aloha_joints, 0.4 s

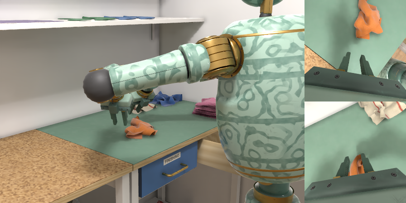R joints 78 -17 -77 31 51 -72 80, 684 61 875, 61 -3 -79, -5 -100 1, 35. L joints 73 60 -75 106 99 -72 12, 516 250 900, 26 -33 -91, -79 -62 0, 30. Torso joints 307. Base. Camera -598 1001 1312, 75 -61 -24, -63 -78 0
[1.272, 1.055, -1.316, 1.850, 1.735, -1.257, 0.202, 0.27, 1.357, -0.294, -1.342, 0.545, 0.891, -1.255, 1.403, 0.32, 0.307, 0.000, 0.000, 0.000]

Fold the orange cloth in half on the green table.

[1.272, 1.055, -1.316, 1.851, 1.735, -1.258, 0.203, 0.27, 1.346, 0.002, -1.297, 1.047, 1.032, -1.480, 1.428, 0.32, 0.307, 0.000, 0.000, 0.000]
